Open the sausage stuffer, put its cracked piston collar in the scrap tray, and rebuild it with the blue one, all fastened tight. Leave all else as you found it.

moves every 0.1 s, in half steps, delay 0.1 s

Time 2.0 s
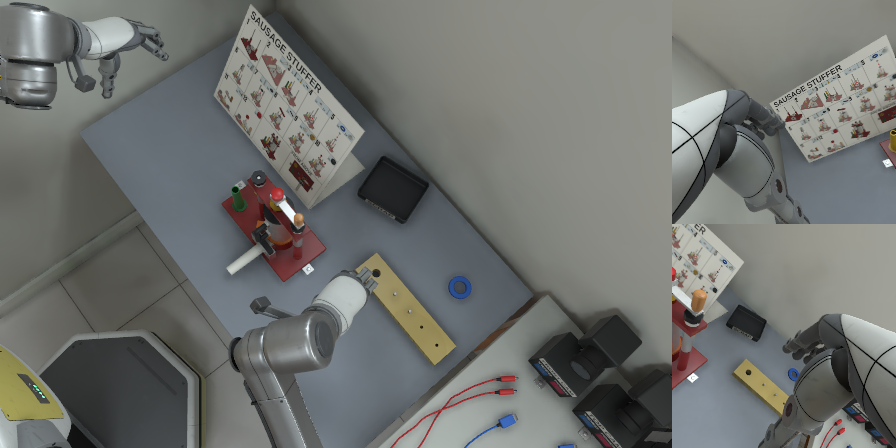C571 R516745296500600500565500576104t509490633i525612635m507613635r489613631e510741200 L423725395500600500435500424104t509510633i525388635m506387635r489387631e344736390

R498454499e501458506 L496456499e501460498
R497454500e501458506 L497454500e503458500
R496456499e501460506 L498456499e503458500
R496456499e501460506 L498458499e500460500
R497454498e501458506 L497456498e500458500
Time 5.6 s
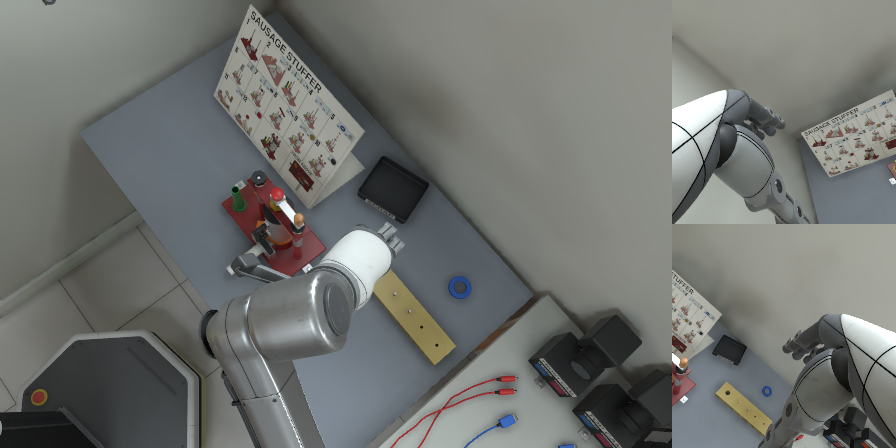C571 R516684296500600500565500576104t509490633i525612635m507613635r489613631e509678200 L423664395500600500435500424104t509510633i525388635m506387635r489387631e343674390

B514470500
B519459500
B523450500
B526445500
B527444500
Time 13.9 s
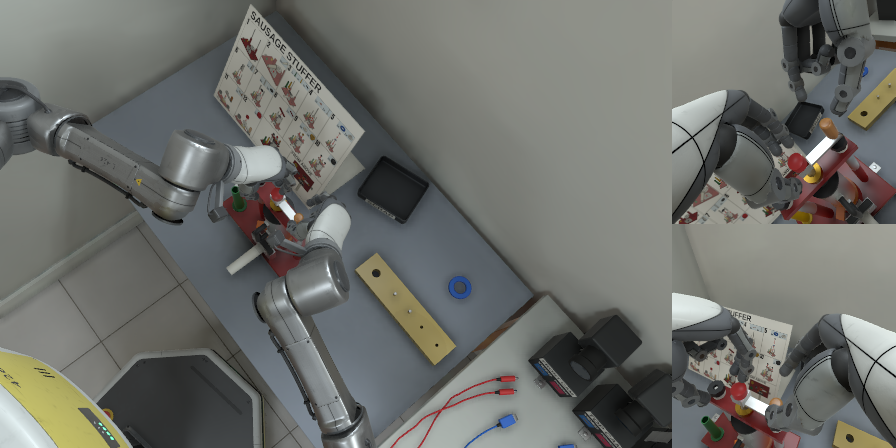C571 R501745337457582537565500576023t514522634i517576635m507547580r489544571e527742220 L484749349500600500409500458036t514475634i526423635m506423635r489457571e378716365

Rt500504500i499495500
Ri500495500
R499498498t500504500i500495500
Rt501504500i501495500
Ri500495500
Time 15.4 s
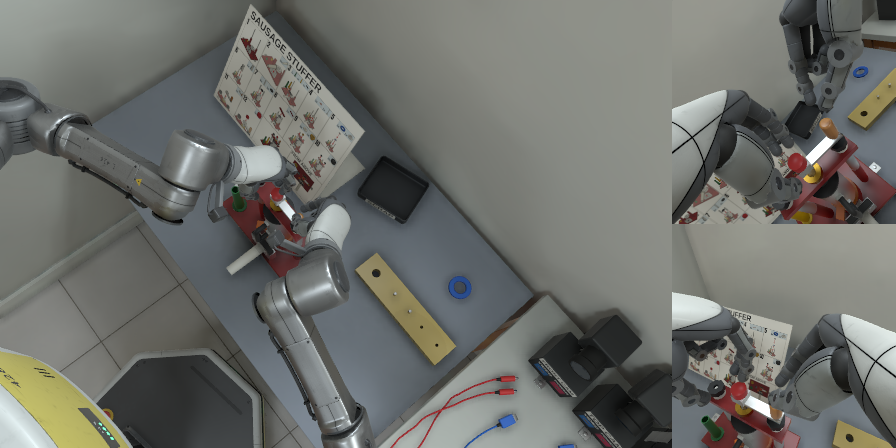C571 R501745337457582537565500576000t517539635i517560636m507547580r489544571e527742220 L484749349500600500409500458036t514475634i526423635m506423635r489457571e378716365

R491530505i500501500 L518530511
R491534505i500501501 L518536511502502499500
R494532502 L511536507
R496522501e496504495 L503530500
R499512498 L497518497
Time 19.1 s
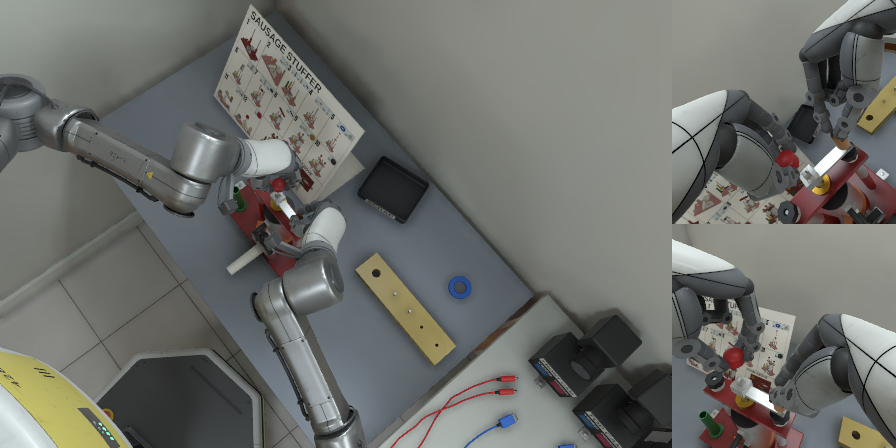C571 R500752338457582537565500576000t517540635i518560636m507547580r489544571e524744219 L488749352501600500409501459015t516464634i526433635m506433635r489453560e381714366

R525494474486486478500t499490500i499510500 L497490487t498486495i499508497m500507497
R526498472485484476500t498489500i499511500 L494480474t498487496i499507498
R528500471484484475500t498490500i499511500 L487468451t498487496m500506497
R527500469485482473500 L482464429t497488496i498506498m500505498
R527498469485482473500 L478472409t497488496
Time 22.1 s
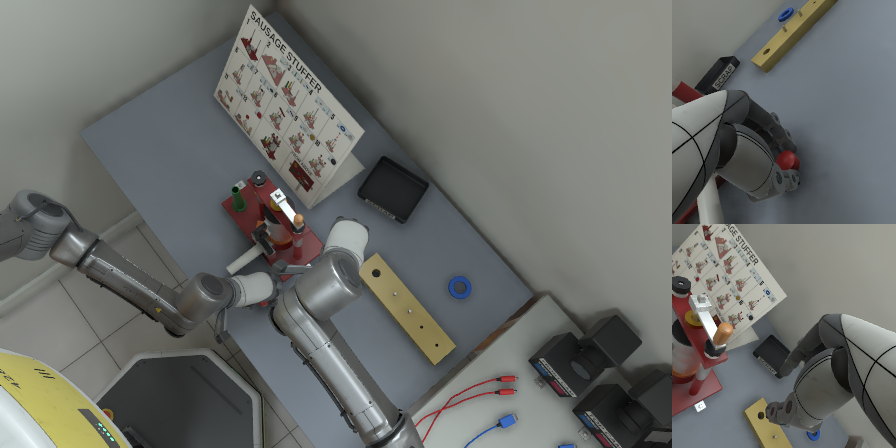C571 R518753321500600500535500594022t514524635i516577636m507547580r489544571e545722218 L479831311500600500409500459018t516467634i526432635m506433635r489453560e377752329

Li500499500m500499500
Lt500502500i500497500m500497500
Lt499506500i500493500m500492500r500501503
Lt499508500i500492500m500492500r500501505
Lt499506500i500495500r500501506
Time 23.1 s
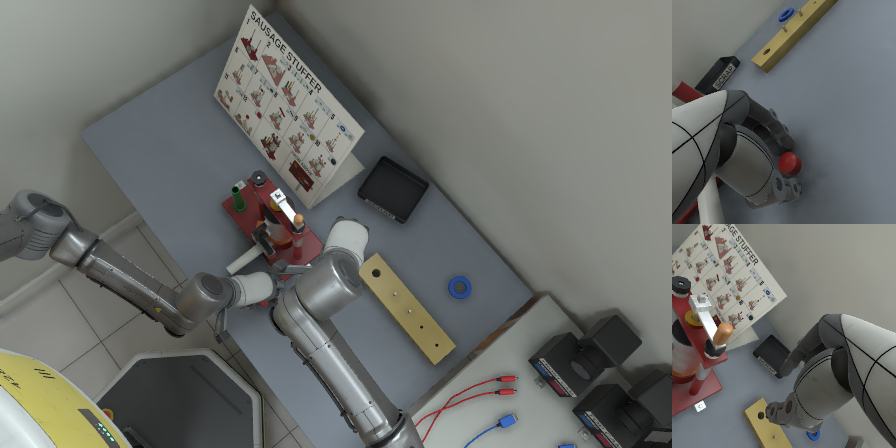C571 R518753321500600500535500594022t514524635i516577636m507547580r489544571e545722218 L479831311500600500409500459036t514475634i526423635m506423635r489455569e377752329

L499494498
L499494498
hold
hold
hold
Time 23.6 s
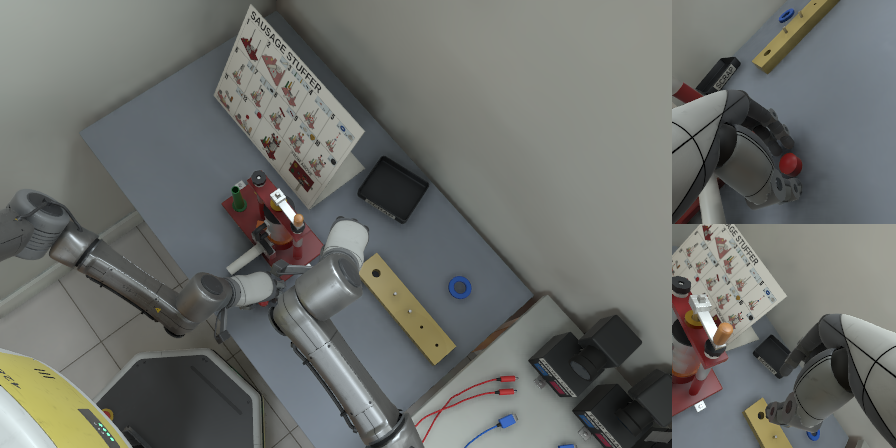C571 R518753321500600500535500594022t514524635i516577636m507547580r489544571e545722218 L479830311500600500409500459036t514476634i526423635m506423635r489457571e376752330

hold
hold
R496498498
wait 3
L497482500
L498464501i500499500
L500438506500498500500e502480530
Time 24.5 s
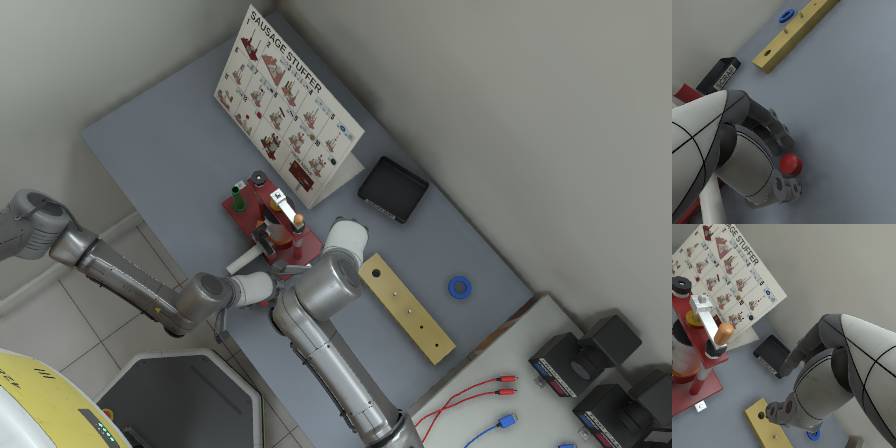C571 R517753321500600500535500594022t514524635i516577636m507547580r489544571e545722218 L479829311500600500409500459036t514476634i526423635m506423635r489457571e376752330

L501418507500496500500e504474539
L502402514501494502500
L503394519501494502500
L503390521500492500500e510470539
L501390520500492500500e515468540
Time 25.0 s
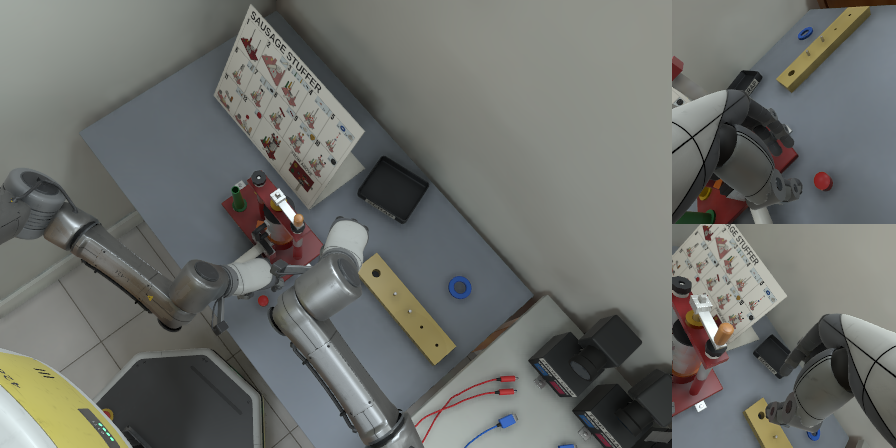C571 R517753321500600500535500594022t514524635i516577636m507547580r489544571e545722218 L479807315500600500411501455037t514476634i526422635m506423635r489457571e376746339

L503388521500492503500e520466538
L504388520500492503500e524468535
L504388520500492500500e527466535
L503390521500492500500e530464535
L503392529501492502500e533460535
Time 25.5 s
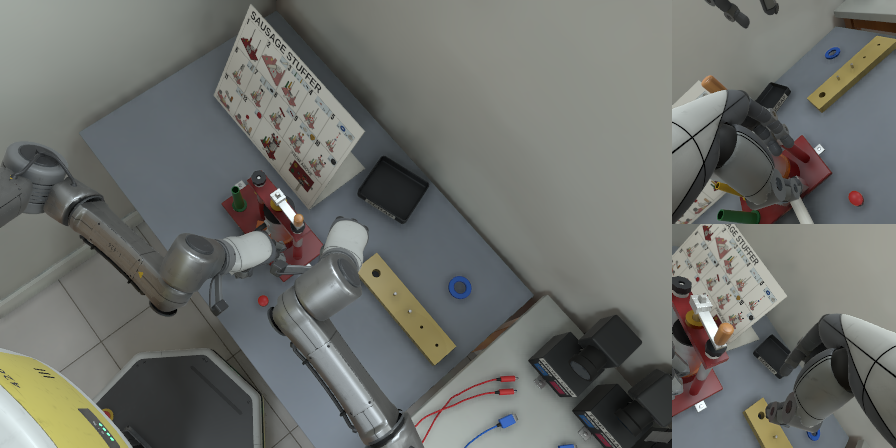C571 R517753321500600500535500594022t514524635i516577636m507547580r489544571e545722218 L480778320501600500414501449037t514476634i526422635m506423635r489457571e380738348

L506396537501490502500e533456535
L508410556500490500500
L512430576500490500500
L513460586501490502500
L512484585501490502500
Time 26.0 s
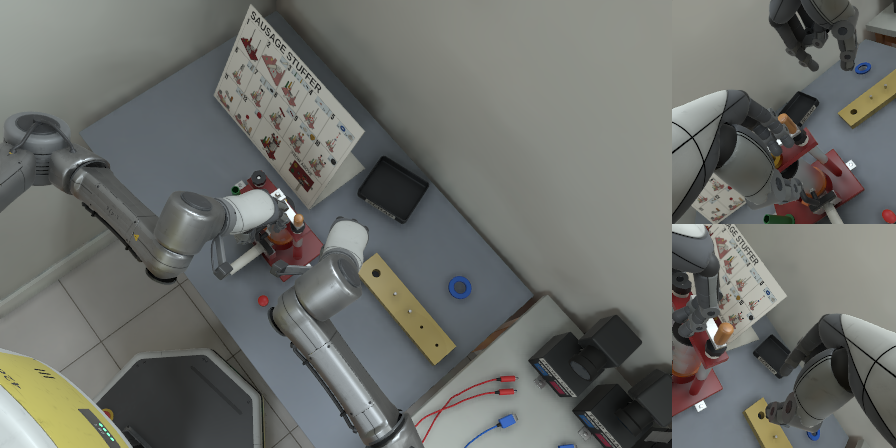C571 R517753321500600500535500594022t514524635i516577636m507547580r489544571e545722218 L483754333500600500419500442037t514476634i526422635m506423635r489457571e385727357

L509498566500494500500
L506502544
L503502521502498499500
hold
hold
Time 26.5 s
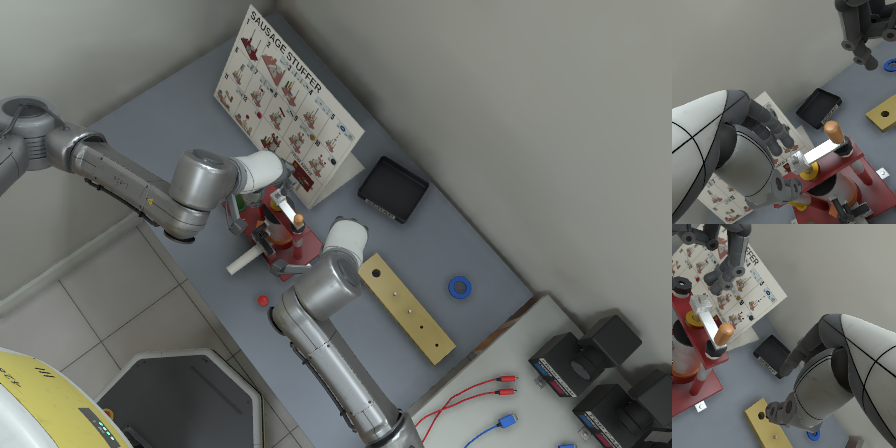C571 R517753321500600500535500594022t514524635i516577636m507547580r489544571e545722218 L485752349500600500422500438037t514476634i526422635m506423635r489457571e383722361

hold
hold
L504510505
L510522512500502500500e503498500
L514532517e503500500
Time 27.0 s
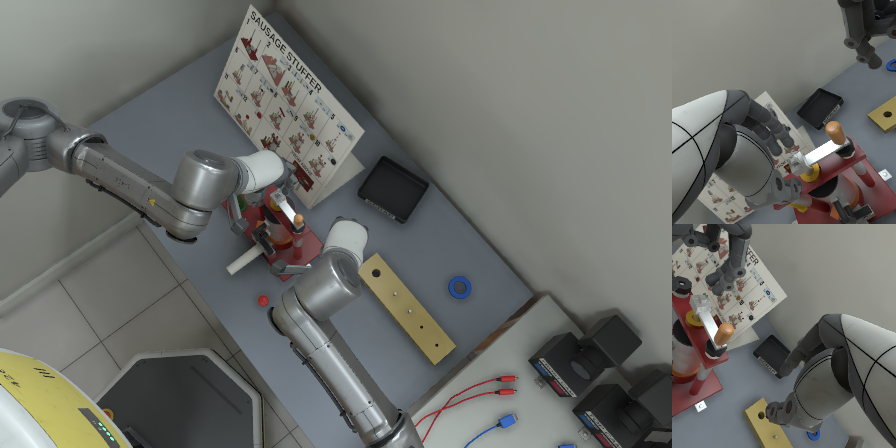C571 R517753321500600500535500594022t514524635i516577636m507547580r489544571e545722218 L486754350500600500422500438037t514476634i526422635m506423635r489457571e383723360

L513536518
L508536509
L501530502
L496516498
L496504498
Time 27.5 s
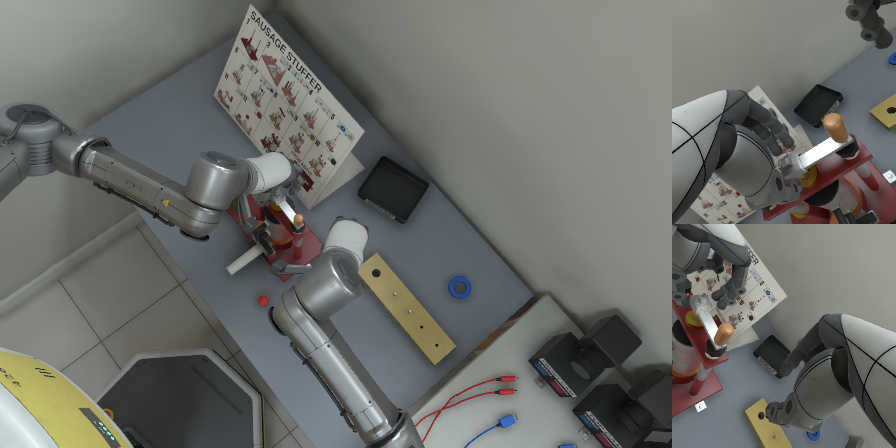C571 R517753321500600500535500594022t514524635i516577636m507547580r489544571e545722218 L489763353500600500421500438037t514476634i526422635m506423635r489457571e383725359

hold
Lt500498500i500502500m500501500
Lt501495500i500505500m500504500
hold
Lt501496500i500505500m500504500
Lt501497500i500505500m500504500
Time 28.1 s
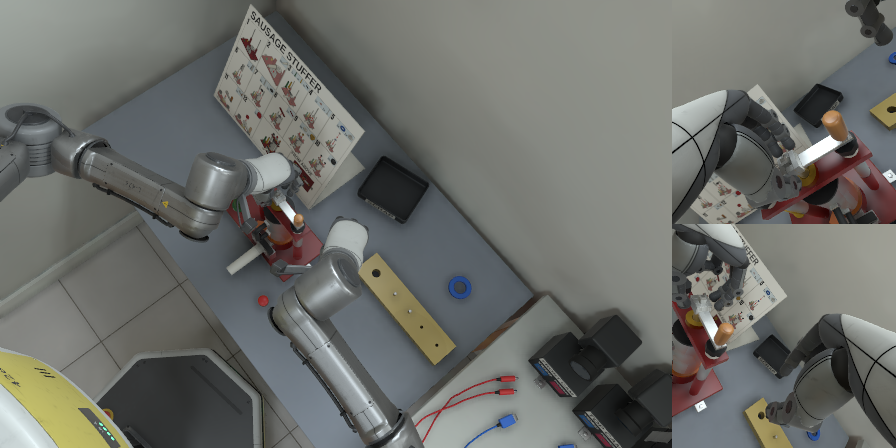C571 R517753321500600500535500594022t514524635i516577636m507547580r489544571e545722218 L488763353500600500421500438029t515472634i526426635m506426635r489457571e383725359

Lt501497500i500505500m500504500
Lt501497500i500505500m500504500
Lt501497500i500505500m500504500
Lt500501500i499500500m500504500
Lt500499500i499502500m501500500
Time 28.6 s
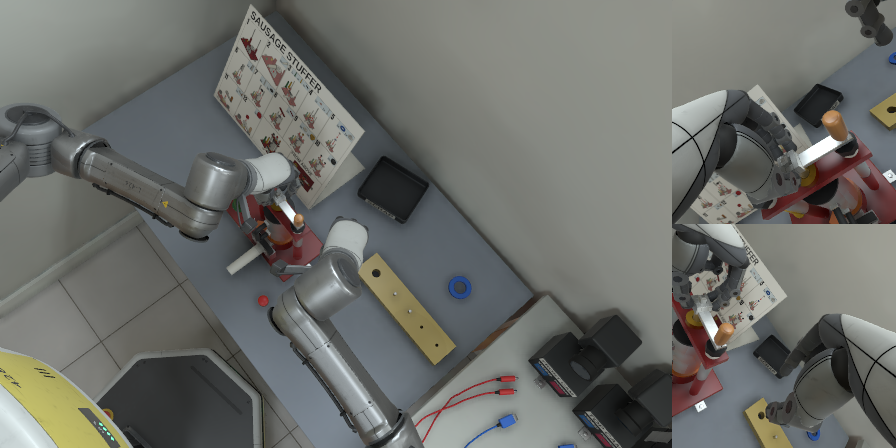C571 R517753321500600500535500594022t514524635i516577636m507547580r489544571e545722218 L488763353500600500421500438021t515469634i526432636m506431635r489457571e383725359

Lt501486496i498508498m500505498r500499499
Lt503472490i498514495m500510495r500500497
L499498498t504465485i497518493m499515493
L499486498t504466486m499515493r500500497
L499474498t504467486i497519493r500500497
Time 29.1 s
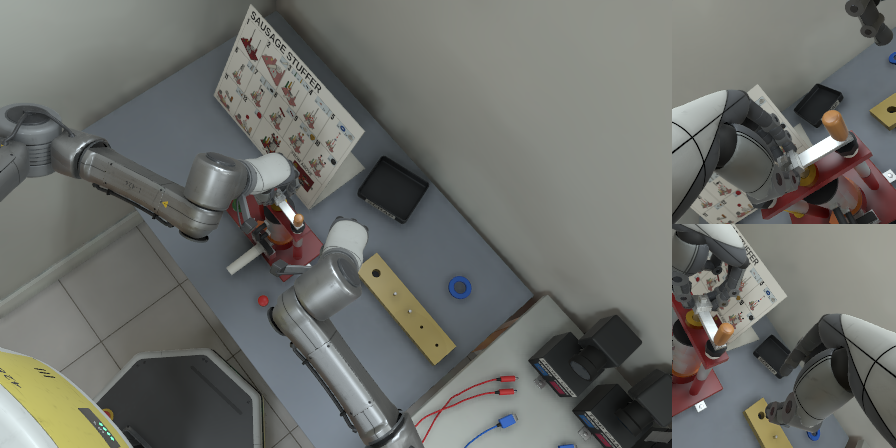C571 R517753321500600500535500594022t514524635i516577636m507547580r489544571e545722218 L488763353500600500422500438018t516467634i525433636m507433635r489457569e383725359

L499464498t503467486m499515493r500500497
L499458498t503467486r500500497
L499460498t503467486r500499497
L499468498t503467486r500499497
L499482498t503467486r500499497
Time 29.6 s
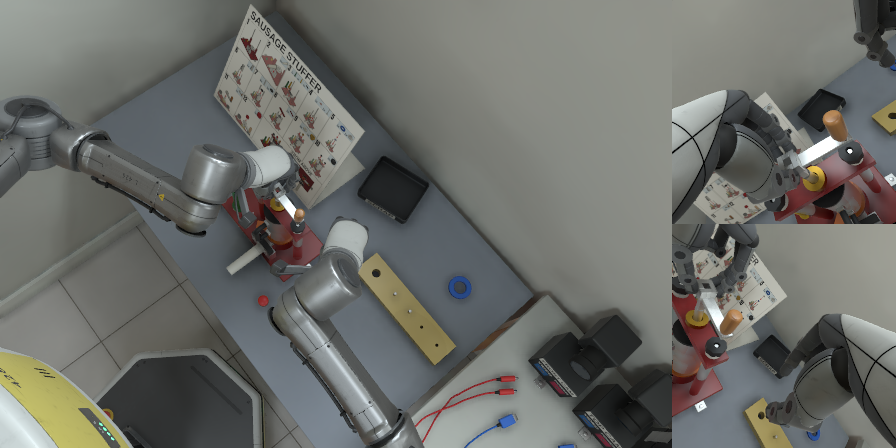C571 R517753321500600500535500594022t514524635i516577636m507547580r489544571e545722218 L488755353500600500421500438017t516466634i525433636m507433635r489456564e384722361

Lt503467486
Lt503467486r500499498
L497498497t503467486
L496498498t503467486r500498499
L483498499t503467486
L466498497t502467486i498519493
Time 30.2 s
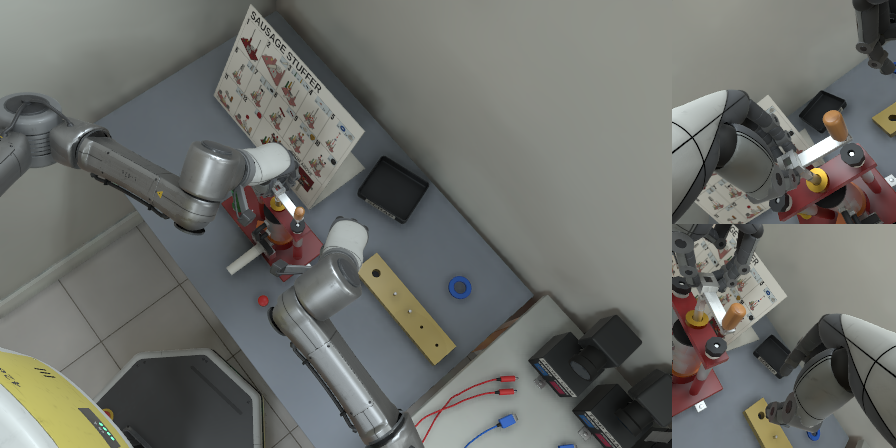C571 R517753321500600500535500594022t514524635i516577636m507547580r489544571e545722218 L488753353500600500422500438017t516466634i525433636m507433635r489454560e384721362

L442498497499500498500t502467486e446494507
R496498501 L422500498t502467486
R485502507500502500500 L404506498499500498500t502467486i497518493
R472506516500504500500 L397516499499500498500t502467486
R451514532500508500500 L399534499497500500500t502467486
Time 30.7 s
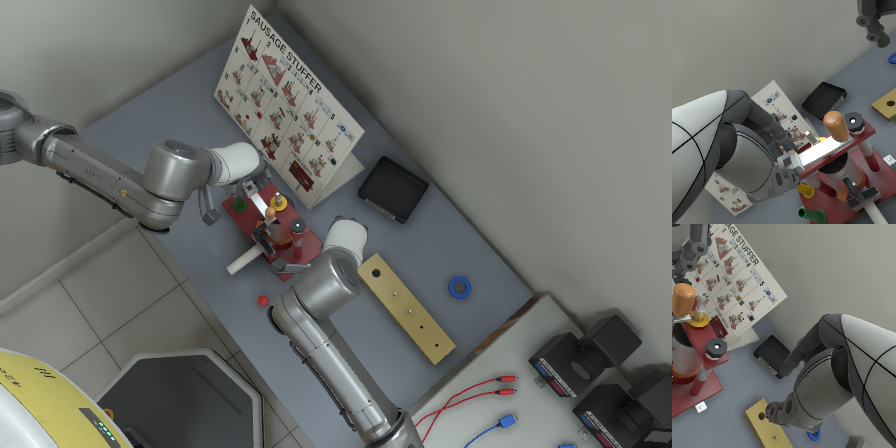C571 R516753322500600500536500593022t514524635i516577636m507547580r489544571e544722219 L472753352501600500421501438017t516466634i526433636m507433635r489453560e368720362

R434518543499512498500 L409552498497500500500t502467486
R427522547500512497500 L423572500t502467486
R428522545502512499500e449524570 L438586498497500497500t502467486e424512460
R445516534500510500500 L455596496t502467486
R466508521500506500500 L468600496499500498500t502467486
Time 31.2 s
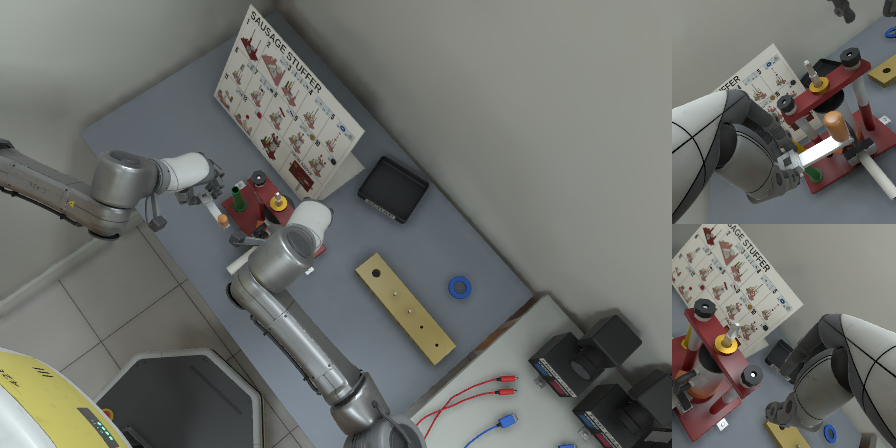C571 R500758333500600500544500590022t514524635i516577636m507547580r489544571e533730235 L450769352503600498421501438017t516466634i526433636m507433635r489453560e341722354

R482504507 L475602495t502467486
L478602495499500498500t502467486
R500498497 L479602497t502467486e486534462
L477604498499500498500t502467486e492534462
L476604497t502467486e493536458
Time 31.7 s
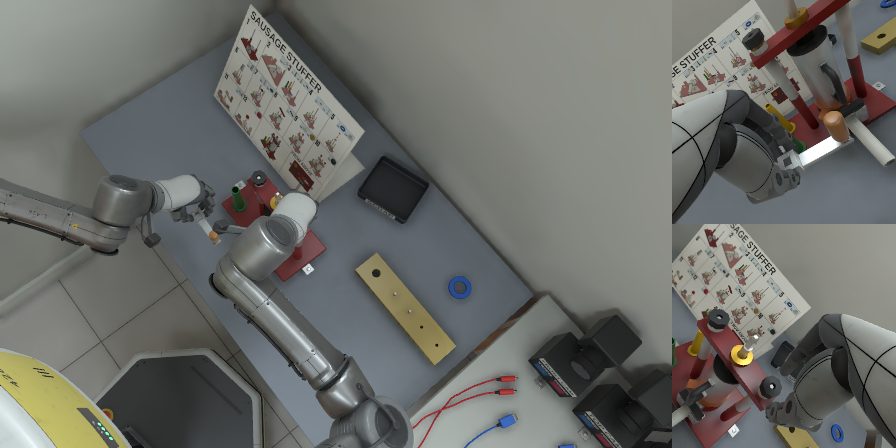C571 R496760336500600500547500588022t514524635i516577636m507547580r489544571e530731240 L443796352504600496421500438017t516466634i526433636m507433635r489453560e334731342

L477600498500500497500t502467486e498536457
L480590498t502467486
L482580497499498498500t502467486
L489564496t502467486
L497548497t502467486
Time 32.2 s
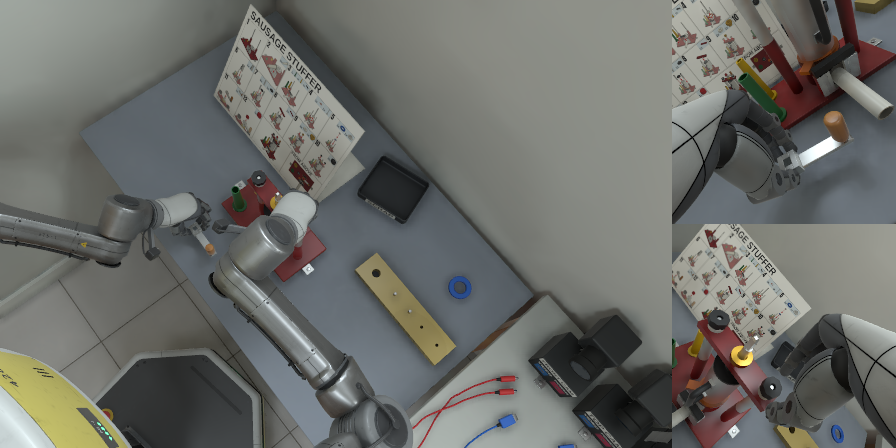C571 R495759336500600500547500588022t514524635i516577636m507547580r489544571e530731240 L437822352505600495421500438017t516466634i526433636m507433635r489453560e333740331

L500532497t502467486
L500520497502500499500t501475491i497514495m499512495
Lt500491498i499505499m500504499
Lt500501500i500499500m500499500
R500500497 L499502498
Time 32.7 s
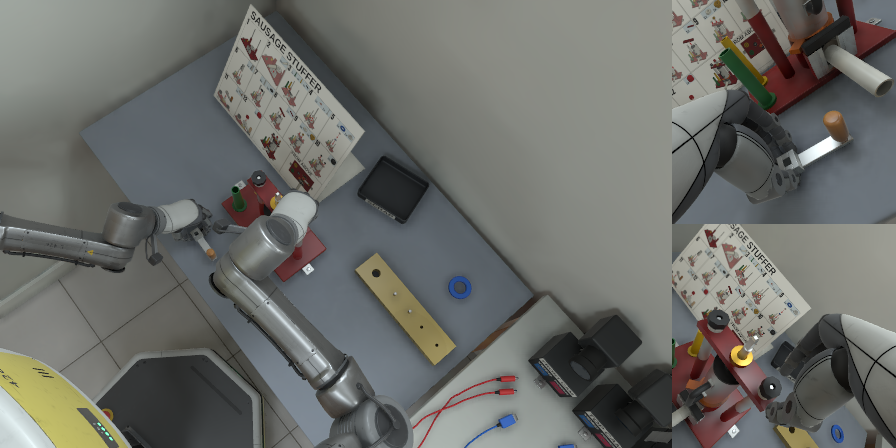C571 R495759336500600500547500588022t514524635i516577636m507547580r489544571e530731240 L437830352505600495422501438018t516467634i526433636m506433635r489453560e335744327

Li500499500m500499500
Lt500500499i500499500m500499500
Lt500502500i500497500m500497500
Lt499506500i500492499m500492500r500501503
Lt499509500i500490499m500488500r500503506
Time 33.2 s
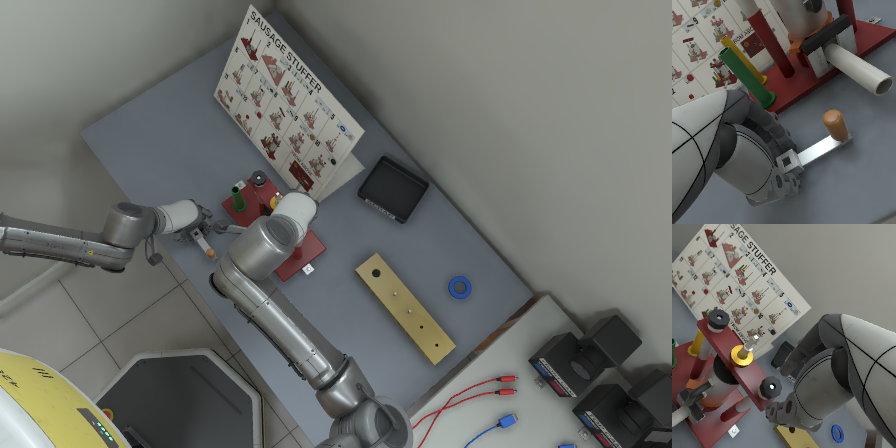C571 R496760336500600500547500588022t514524635i516577636m507547580r489544571e530731240 L437831352505600495422501438024t515470634i526430636m507430634r489453560e335744327

Lm500488501r500503507
Lt499505500i500497500m500491500r500502507
Lm500495501
Lt500499501i499501501r500500503
Lt500498500m500499501r500500502
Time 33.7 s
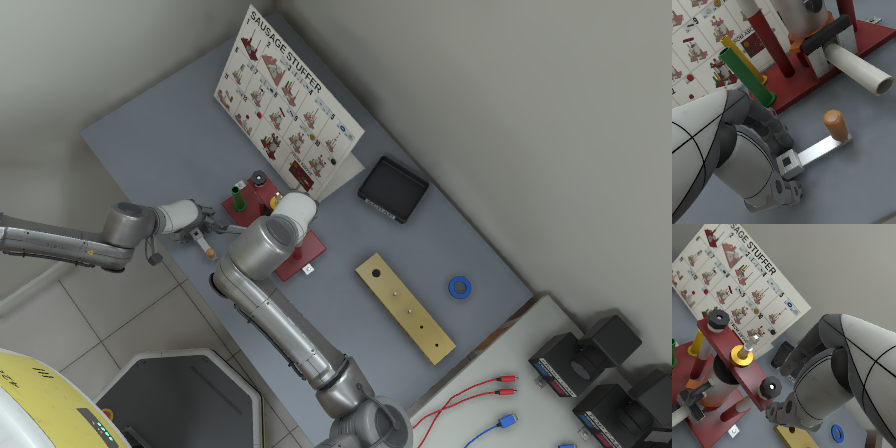C571 R495760336500600500547500588022t514524635i516577636m507547580r489544571e530731240 L437831352505600495422501438043t514478634i526422636m507417635r489457570e335744327

Li500501500m500500501
Lm500501501
Lt500499500m500504500
Lt500496500i500502500m500502500
L500500497t501483497i499509499m500508498r500500498
Lt502473492i498514497m500513496r500500497
Lt499505500i500497500m500502500r500500501
L502496499t498514503m500497502r500500502
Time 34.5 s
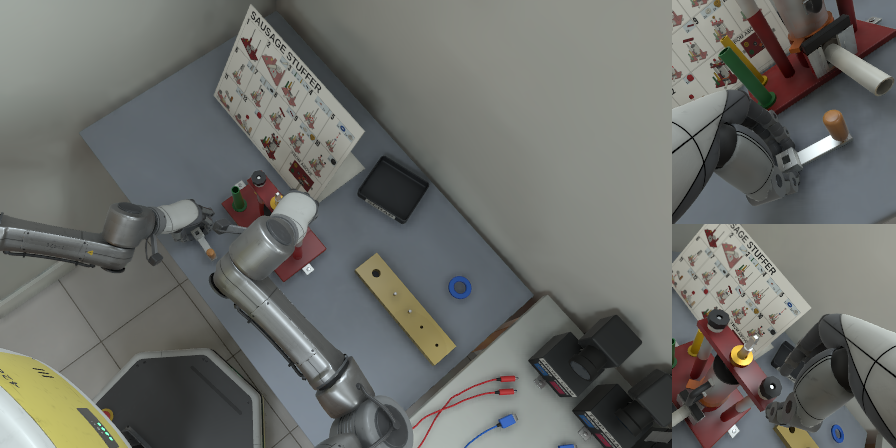C571 R496760336500600500547500588022t514524635i516577636m507547580r489544571e530731240 L437831352505600495422501438020t516464632i525429635m507426634r489457570e335744327

L502494499t497516503i501492501m500495502
L500494497t499507501i500497500m500498501
L500492497t500501500
Lt500498500i500501500
hold
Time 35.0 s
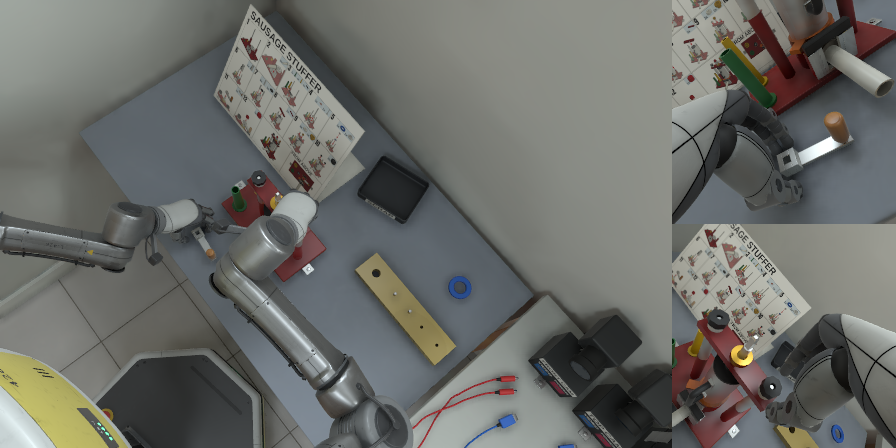C571 R496760336500600500547500588022t514524635i516577636m507547580r489544571e530731240 L437830352505600495422501438040t514478634i526422635m507422636r489457571e335744327

hold
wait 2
R502498496
hold
R502498496
hold
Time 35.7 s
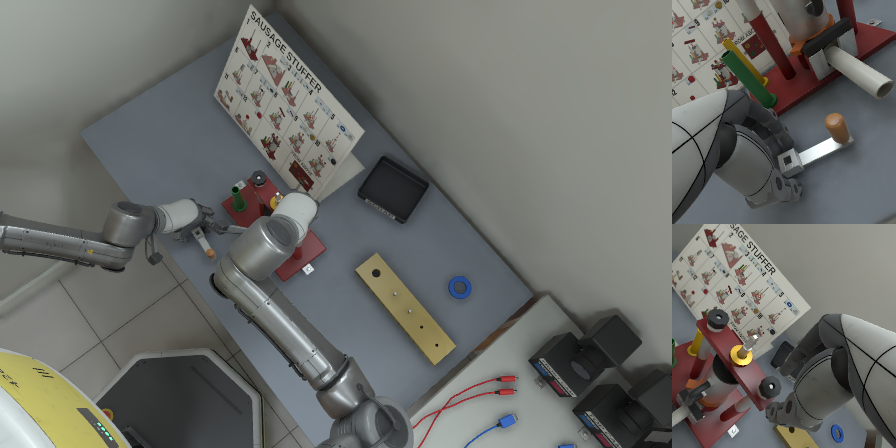C571 R496760336500600500547500588022t514524635i516577636m507547580r489544571e530731240 L437830352505600495422501438038t514476634i526422635m507422636r489457571e335744327

hold
L500486497
L502468499500502500500
L504444499500508500500e492466543
L508424501501514502500e492450562
L514412504501524502500e498434575
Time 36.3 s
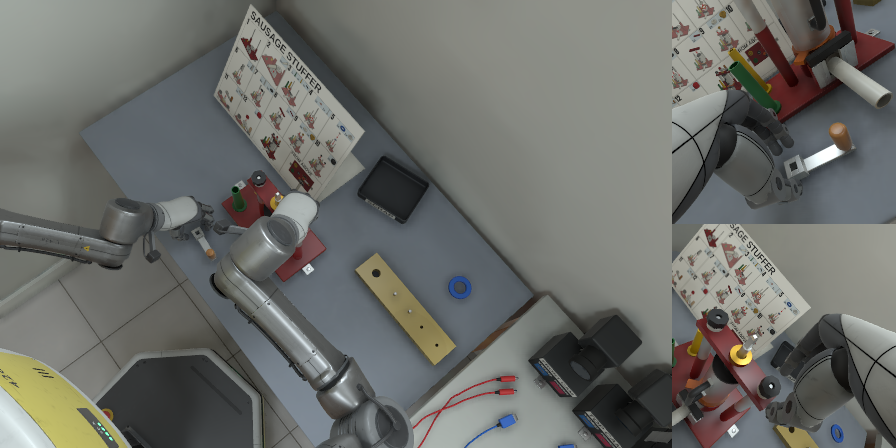C571 R496760336500600500547500588022t514524635i516577636m507547580r489544571e530731240 L437823352506600495420501440038t514476634i526422635m507422636r489457571e333740331

L519404507501532502500e505420585
L522398507501536502500e510410589
L521398506501538502500e516404586
L521398506501538502500e521398580
L522398505501536502500e525396573
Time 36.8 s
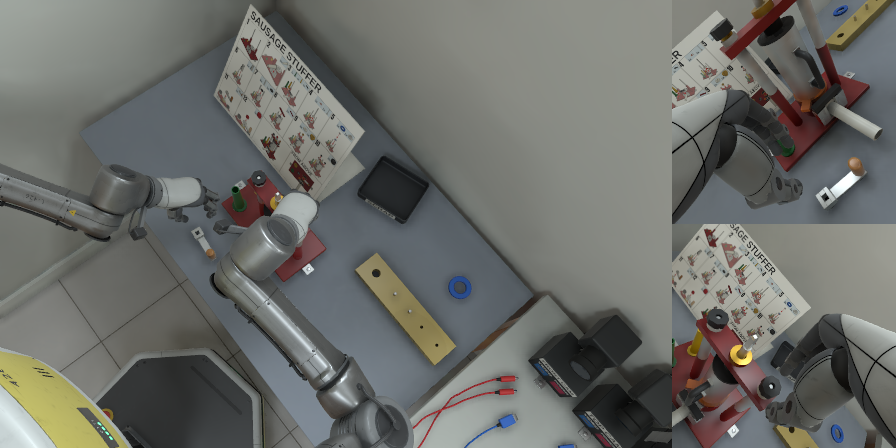C571 R496760336500600500547500588022t514524635i516577636m507547580r489544571e530731240 L442799354503600496407501464038t514476634i526422635m507422636r489457571e334720351

L524396506501536502500e530388569
L524398506501538502500
L526406509501538502500
L530414511500536500500
L539426514500536500500
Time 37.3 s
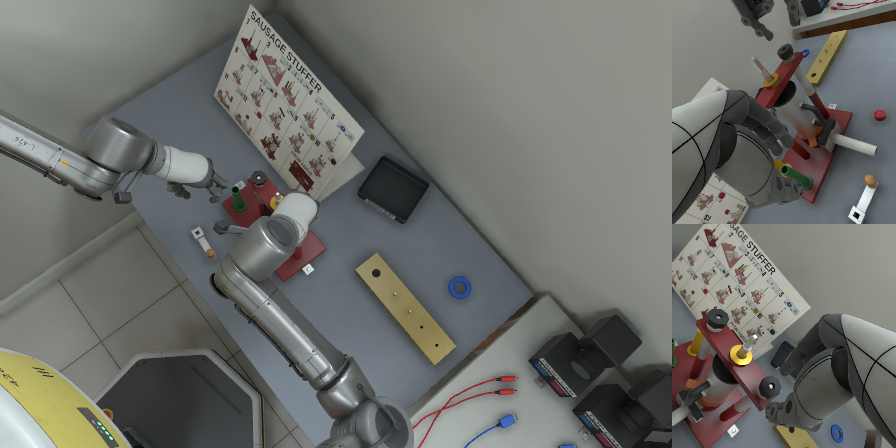C571 R496760336500600500547500588022t514524635i516577636m507547580r489544571e530731240 L448773356501600498400501497038t514476634i526422635m507422636r489457571e341692368

L547440515501536502500
L557456517501536502500
L563468522503536500500
L569482525503534500500
L568492524503530500500
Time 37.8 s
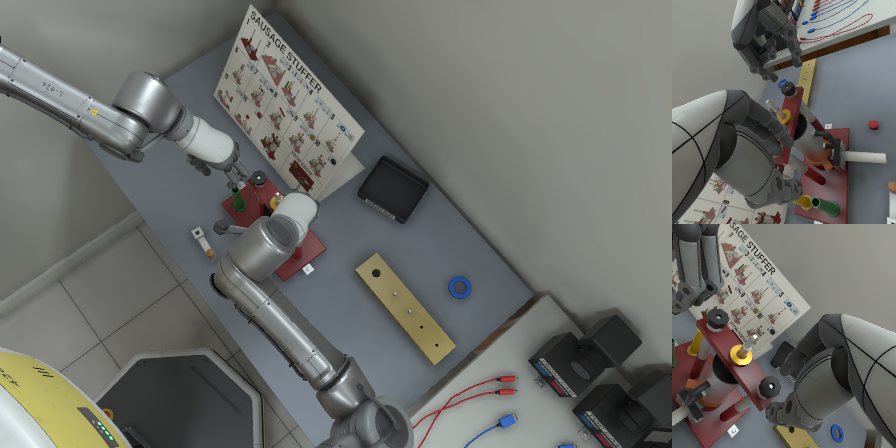C571 R496760336500600500547500588022t514524635i516577636m507547580r489544571e530731240 L461760362500600499404501530038t514476634i526422635m507422636r489457571e359671376

L554498517501524502500
L536502509500516500500
L517500501500508500500
L503500497
hold
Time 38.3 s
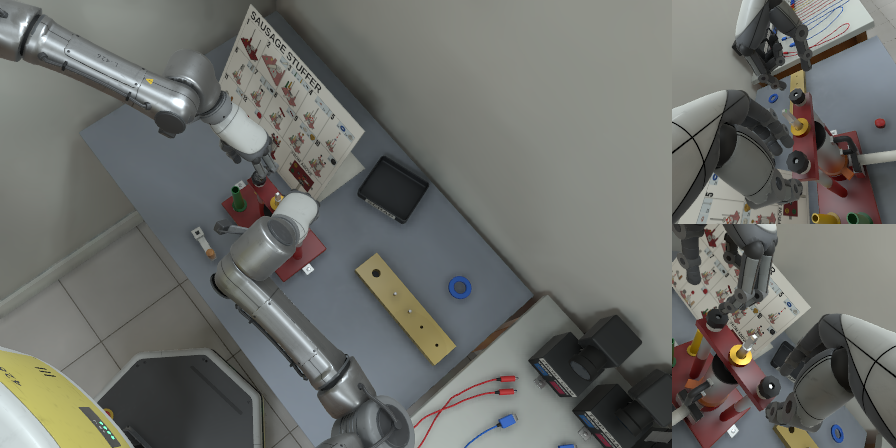C571 R496760336500600500547500588022t514524635i516577636m507547580r489544571e530731240 L473760366500600499412500547038t514476634i526422635m507422636r489457571e374668378

hold
L509508495
L519518492
L522522489
L521518487502502499500
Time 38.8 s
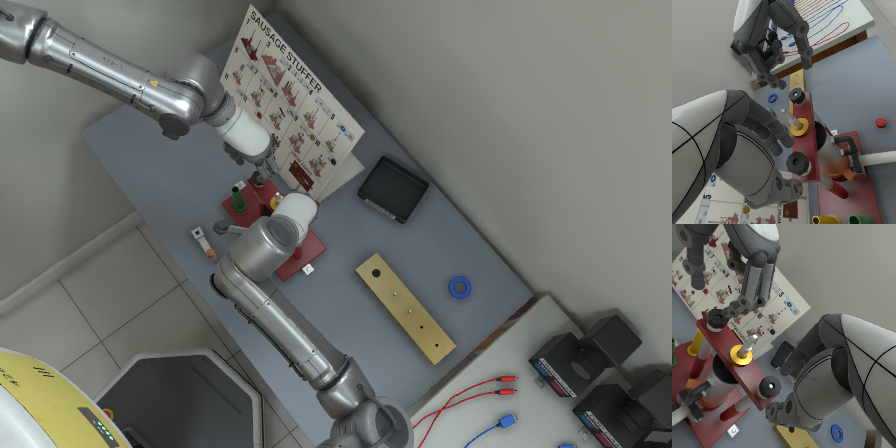C571 R496760336500600500547500588022t514524635i516577636m507547580r489544571e530731240 L475762366500600499412500547038t514476634i526422635m507422636r489457571e377670378

L512510492502518499500
L503504495503536500500
L500500497501558502500
L500498497498576501500
L502496496497588500500e573538487
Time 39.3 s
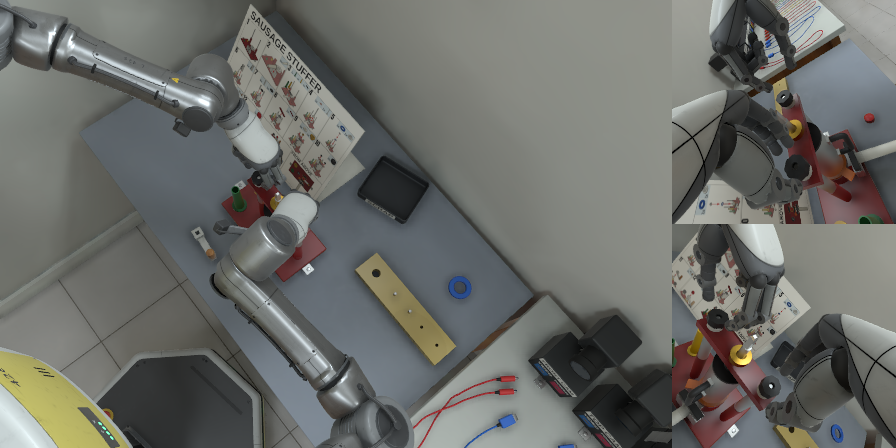C571 R496760336500600500547500588022t514524635i516577636m507547580r489544571e530731240 L478765365500600501426499567038t514476634i526422635m507422636r489457571e383676377

L502496496500594500500
L502496496501596502500
L499496496500596503500e602514471
L499496496500592503500
R500500497 L500496497503584503500
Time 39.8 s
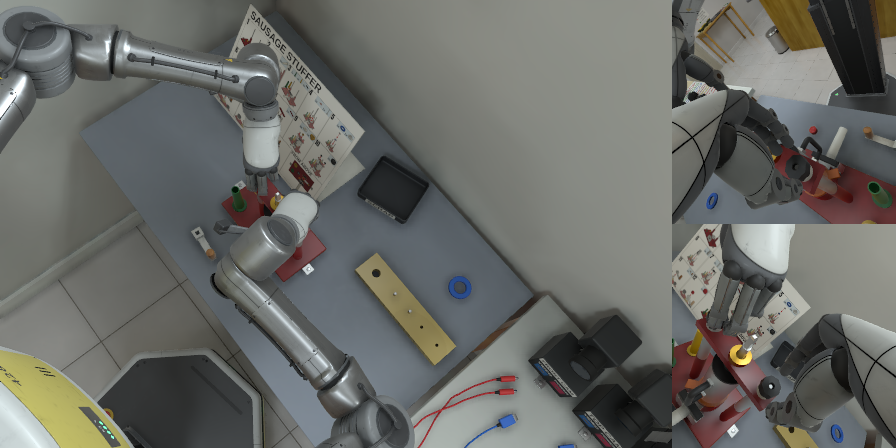C571 R496760336500600500547500588022t514524635i516577636m507547580r489544571e530731240 L478765365501600499501501600038t514476634i526422635m507422636r489457571e403683373

R504510505 L500498497503568503500
R510520512 L499500498503550503500e550500478
R513530515 L497510500503528500500
R512536514 L497518500
R506534508 L496524498
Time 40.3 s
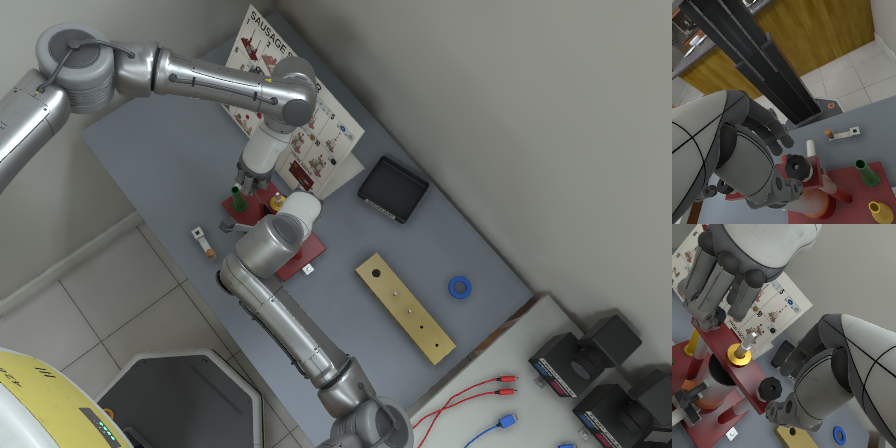C571 R498764338500600499547500588022t514524635i516577636m507547580r489544571e529732240 L478765365501600500553500585038t514476634i526422635m507422636r489457571e416684368

R501528502 L497522497
R499516498 L499512498
hold
hold
Rt501504500i500496500 Lt500497500i500502500m500502500
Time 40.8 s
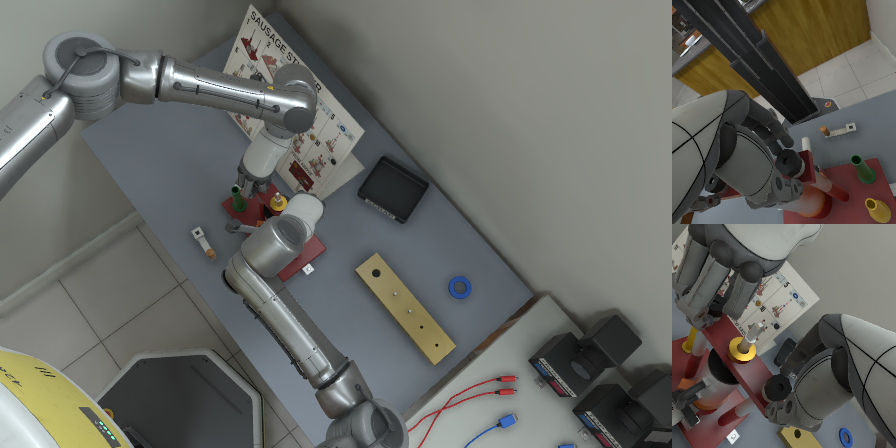C571 R499770339500600500547500588022t514524635i516577636m507547580r489544571e528734239 L478770365500600500554500584038t514476634i526422635m507422636r489457571e417687367

Rt501508500i500493500 Lt501494500i500505500m500506500
Lt501491500i500509500m500509500
Rt501506500i500493500 Lt501495500i500505500m500506500
Rt501506498i501493498 Lt501495500i500506500
Rt502518494i503482494m500500497r500500497 Lt500494498i499503499m500504498
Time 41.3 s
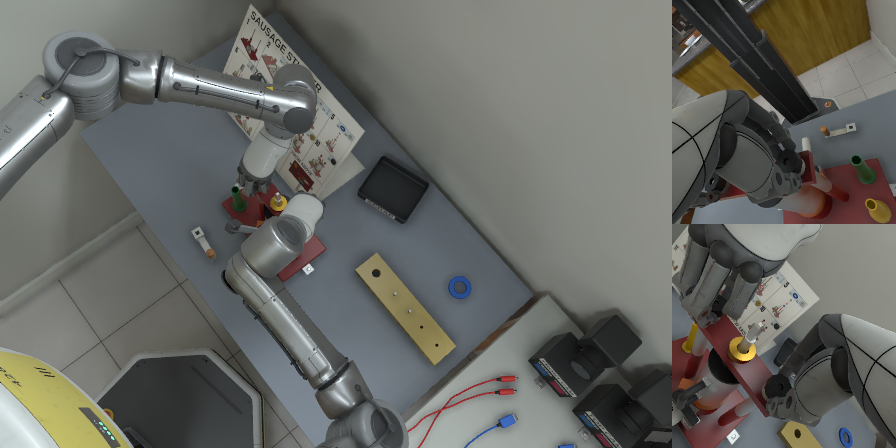C571 R499770339500600500547500588013t515530635i516571636m507547580r489544571e528734239 L478770365500600500553500584025t515470635i526429636m507429636r489457571e417687367

Rt503528490i505472489 Lt502482494i498509497m500509496r500500497
Rt503532488i505470488m500500496r500500497 Lt503472489i498514495m499514494
R499498498500498500500t503532488m500500497r500500497 L499498496500498500500t503470488i498515495m499515493r500500497
R497498497500482500500t504532488m500500497r500500497 L499498496500482500500t503471489i498516495m499516494r500500497
R497496497500464500500t503532488i505471488m500500497r500500497e535472486 L497498497500462500500t503471489m500515494r500500497
